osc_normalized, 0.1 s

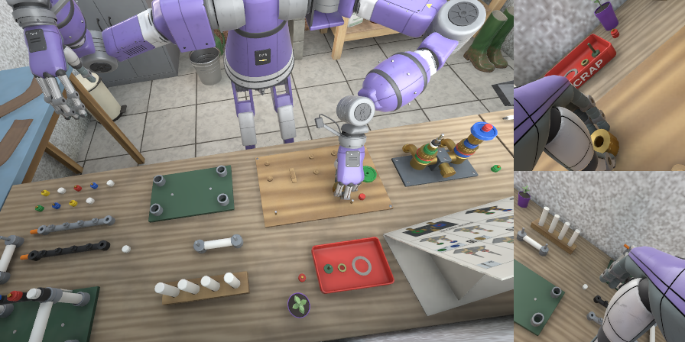R 295 -437 317, 0 0 -100, 100 0 0, 96, tips 15 -12 123, 21 106 124, 4 106 125, -13 107 122. L 487 143 21, 0 0 -100, -98 18 0, 26, tips 15 -26 125, 24 -66 126, 7 -68 126, -10 -40 66. Base. Camera 791 -78 663, -53 -1 -85, 14 99 -9

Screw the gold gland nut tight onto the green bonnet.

[0.000, 0.000, 0.000, 0.000, 0.000, 0.000, -1.00, 0.000, 0.000, 0.000, 0.000, 0.000, 0.000, 0.000, 0.000, 0.000, 0.000, 0.000, 0.000, 0.000, 0.000, 0.000, 0.000, 0.000, 0.000, 0.80, 0.006, -0.030, -0.013, 0.000, 0.014, -0.012, -0.002, 0.018, -0.013, 0.000, 0.000, 0.000, 0.000, 0.000, 0.000]
